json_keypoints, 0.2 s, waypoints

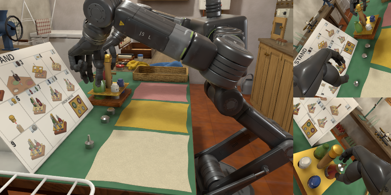R 524 25 134, 5 4 -100, 96 29 6, 41, tips 15 19 124, 24 75 126, 6 74 125, -10 40 66, -22 39 59. L 501 419 192, 0 0 -100, -64 77 0, 36, tips 15 -21 124, 23 -72 126, 6 -72 125, -10 -40 66, -21 -39 60. Base. Camera 365 1066 385, -2 -93 -36, -100 3 0
{"right": {"points": [518.2, 20.5, 254.2, 494.9, 16.1, 132.7, 552.8, 33.6, 136.1], "thumb": [14.8, 18.9, 124.5], "index": [23.9, 74.7, 125.8], "middle": [6.0, 74.2, 125.3], "ring": [-9.9, 40.0, 65.6], "little": [-21.6, 38.9, 59.3]}, "left": {"points": [500.5, 419.4, 311.7, 483.1, 440.8, 191.6, 518.7, 398.2, 191.7], "thumb": [15.0, -21.4, 123.8], "index": [23.2, -72.1, 125.5], "middle": [6.3, -71.6, 125.0], "ring": [-9.6, -40.4, 66.1], "little": [-21.4, -39.5, 59.8]}, "base": [0.0, 0.0, 0.000]}

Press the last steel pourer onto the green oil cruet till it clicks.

{"right": {"points": [518.2, 20.5, 261.0, 494.9, 16.1, 139.5, 552.9, 33.6, 142.9], "thumb": [15.1, 18.5, 124.5], "index": [23.9, 75.1, 125.7], "middle": [5.9, 73.9, 125.5], "ring": [-9.9, 40.6, 65.4], "little": [-21.0, 39.7, 58.6]}, "left": {"thumb": [14.8, -21.4, 123.8], "middle": [6.3, -72.4, 125.0], "little": [-20.4, -39.4, 59.0]}}
